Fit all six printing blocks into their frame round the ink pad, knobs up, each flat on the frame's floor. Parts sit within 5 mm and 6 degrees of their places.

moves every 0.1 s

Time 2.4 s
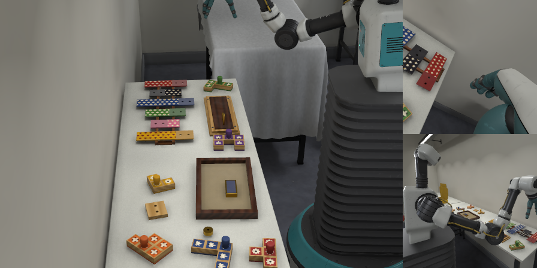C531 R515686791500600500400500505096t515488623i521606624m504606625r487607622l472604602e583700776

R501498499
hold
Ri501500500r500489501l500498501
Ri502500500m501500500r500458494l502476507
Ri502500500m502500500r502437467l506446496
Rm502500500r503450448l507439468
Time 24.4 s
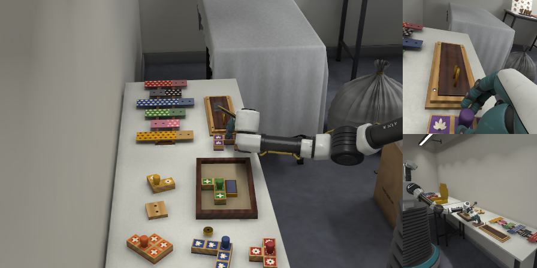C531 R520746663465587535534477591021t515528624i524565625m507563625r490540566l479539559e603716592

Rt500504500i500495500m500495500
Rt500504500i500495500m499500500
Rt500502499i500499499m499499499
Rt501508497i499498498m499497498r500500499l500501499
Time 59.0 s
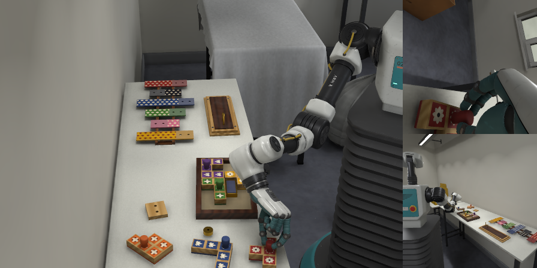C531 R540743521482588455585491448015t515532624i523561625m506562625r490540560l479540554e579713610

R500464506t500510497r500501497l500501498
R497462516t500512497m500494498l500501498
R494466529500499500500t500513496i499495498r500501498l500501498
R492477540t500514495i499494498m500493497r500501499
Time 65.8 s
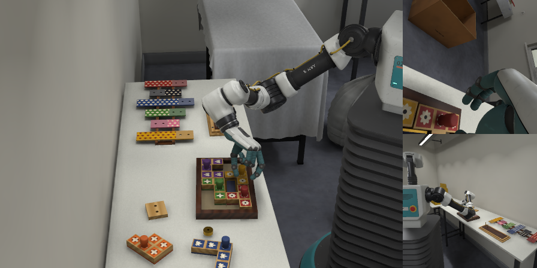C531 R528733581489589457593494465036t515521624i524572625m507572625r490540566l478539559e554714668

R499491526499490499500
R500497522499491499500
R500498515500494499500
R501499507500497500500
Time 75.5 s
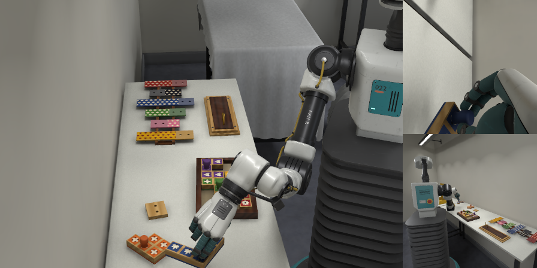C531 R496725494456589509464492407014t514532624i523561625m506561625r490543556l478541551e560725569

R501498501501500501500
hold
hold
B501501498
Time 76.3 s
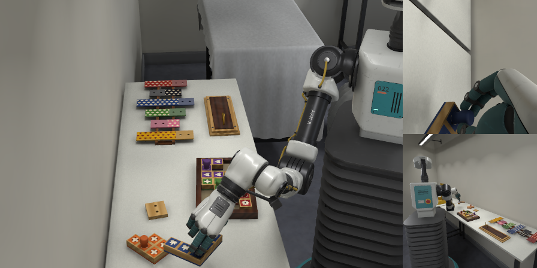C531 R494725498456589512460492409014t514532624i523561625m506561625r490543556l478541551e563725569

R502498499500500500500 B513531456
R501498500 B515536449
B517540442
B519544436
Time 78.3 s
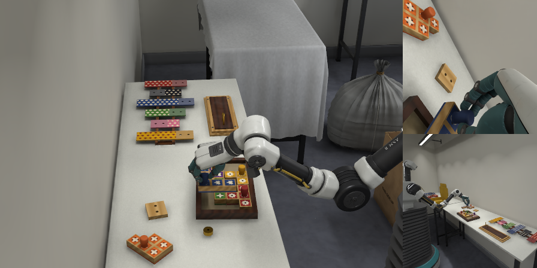C531 R499725568485589543402492482014t514532624i523561625m506561625r490543556l478541551e595725552

B504512482
B502506492
hold
hold
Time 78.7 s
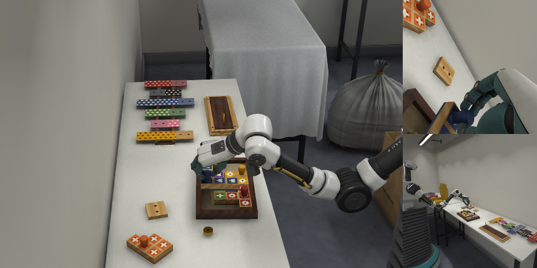C531 R500725570487589543401492486014t514532624i523561625m506561625r490543556l478541551e596725551

hold
hold
R502503492501500499500
R502510487502499498500
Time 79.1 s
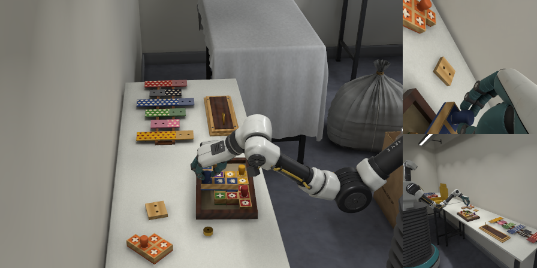C531 R500726570487589544401493486014t514532624i523561625m506561625r490543556l478541551e596725549

R502518490501499498500
R502521495
R502519499
R501513499
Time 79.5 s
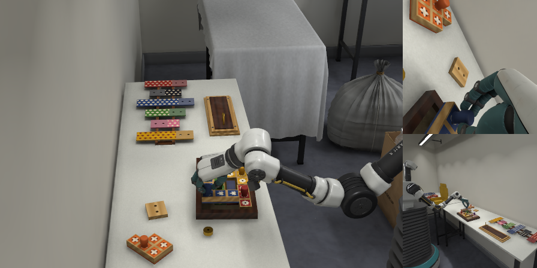C531 R500735567488589544401495485014t514532624i523561625m506561625r490543556l478541551e600728547

R501506499
hold
hold
hold
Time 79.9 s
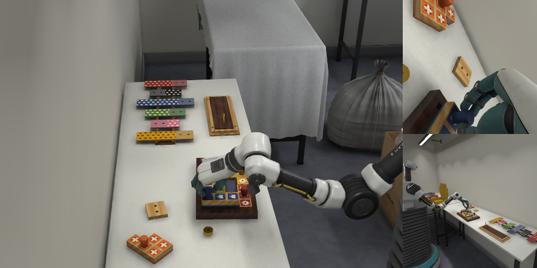C531 R500737567488589544401495485014t514532624i523561625m506561625r490543556l478541551e600728547

R501498500501500500500
R501498501
R501500500
R501502500500501500500
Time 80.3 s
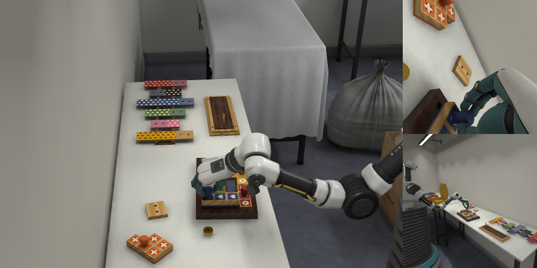C531 R500738567489589545401495485014t514532624i523561625m506561625r490543556l478541551e600728548

R501504499
R501504499
R501503499
R502503500
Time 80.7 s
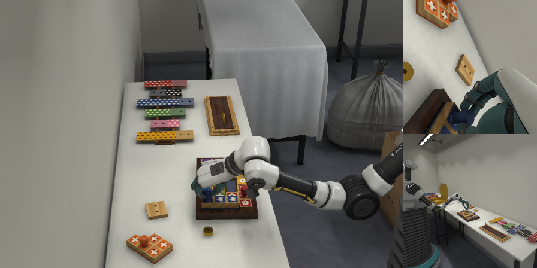C531 R500740567489589545401495486014t514532624i523561625m506561625r490543556l478541551e601729547

R502504500
R501504499
R501504499
R501503499
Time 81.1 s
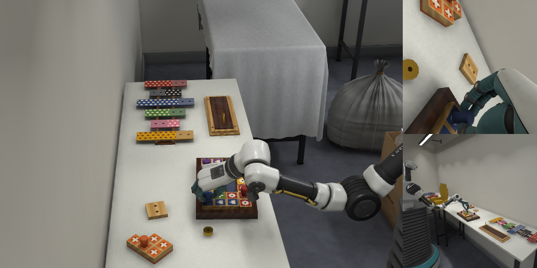C531 R500743567489589545401495486014t514532624i523561625m506561625r490543556l478541551e602730548

R501502499
hold
hold
Rt501509498i500496499m500496499
Rt500503500i500499500m500499500
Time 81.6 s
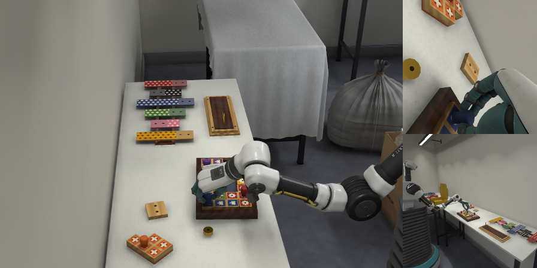C531 R500743567489589545401495486014t514531624i523561625m506561625r490543556l478541551e602730548

Rt500499500i500501500m500501500
Rt500497500i500504500m500503500
Rt500495500i500506500m500506500
Rt501490499i500510500m500511499r500500503l501498503
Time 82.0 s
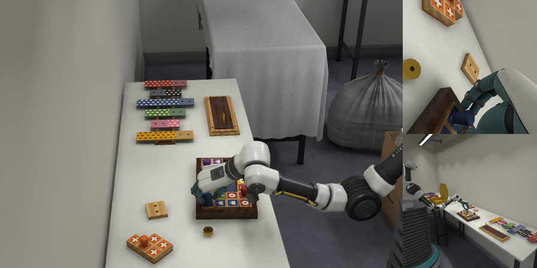C531 R500743567489589545401495486021t514528624i524565625m506564626r490543556l478541551e602730548

Rt501493500i500507500m500508500r500498506l501498505
Rr500499504l500499504
Rr500497504l500500502
Rr500498504l500500502
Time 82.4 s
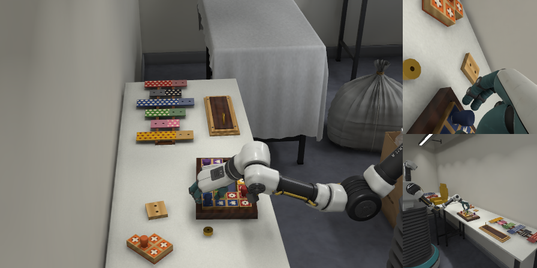C531 R500743567489589545401495486036t514521624i524572625m506572625r490541562l478540556e602730548

R501496500
R501487500
R499477499500499500500r500501502l501500502
R490471498501497501500
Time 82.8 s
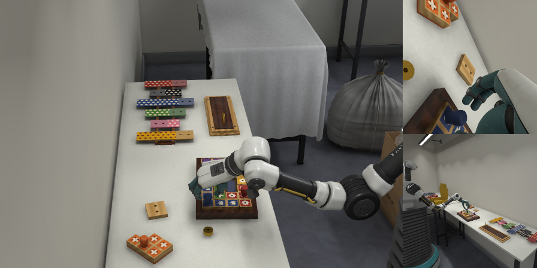C531 R500739567489589545401495485036t515521624i524572625m506572626r490540565l478539558e601728548

R480472498501496501500
R472481497502494502500l500500501
R469492497502492503500
R474497497501493502500
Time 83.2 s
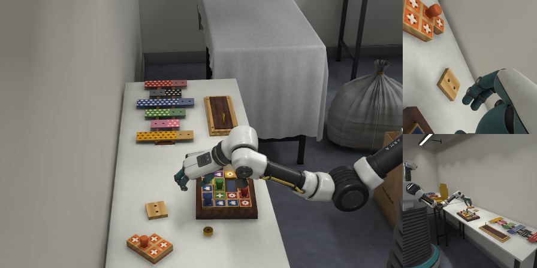C531 R490731567484587546403493478036t515521624i524572625m506572626r490540566l479539559e592721548

R482497498501496502500
R492498498
R499499499500499501500
R501498499
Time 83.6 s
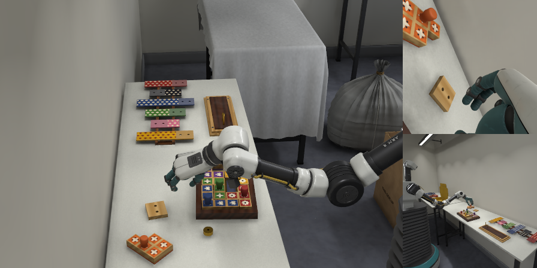C531 R483731566480587545404492472036t515521624i524572625m506572626r490541566l478539559e589718548

hold
B501500502
B505499512
B513498529
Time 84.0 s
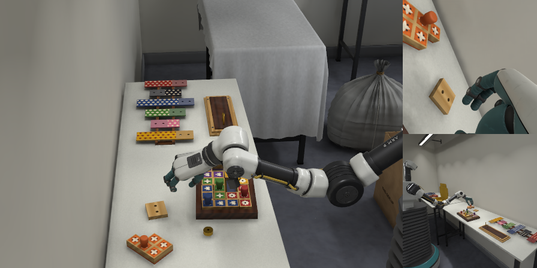C531 R482731564478587545405491471036t515521624i524572625m506572626r490541566l478539559e588718547

B520498546
B524498555
B524497555
B521497547
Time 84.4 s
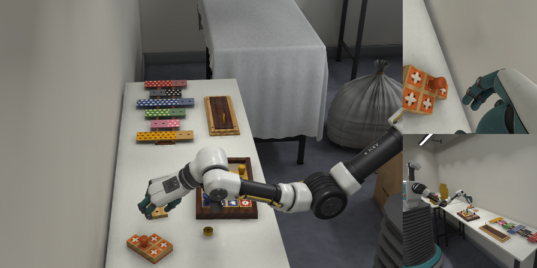C531 R465732534472587541410492457036t515521624i524572625m506572626r490541566l478539559e573718533

B514499532
hold
hold
hold
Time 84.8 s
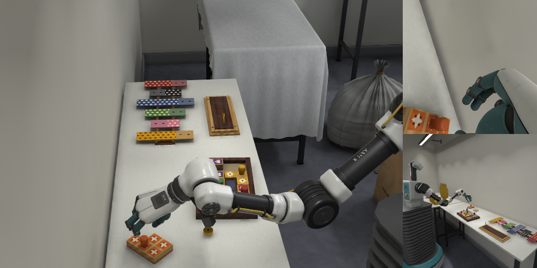C531 R460731522470587540413492452036t515521624i524572625m506572626r490541566l478539559e569718528

hold
hold
hold
hold
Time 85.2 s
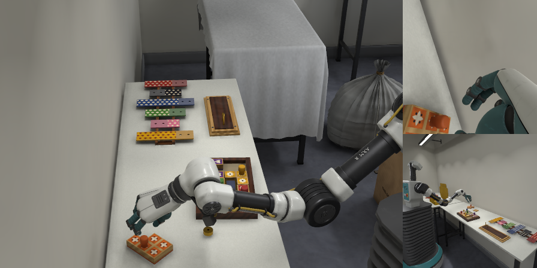C531 R461732522470587540413492452036t515521624i524572625m506572626r490541566l478539559e569718528

hold
hold
hold
R497508506
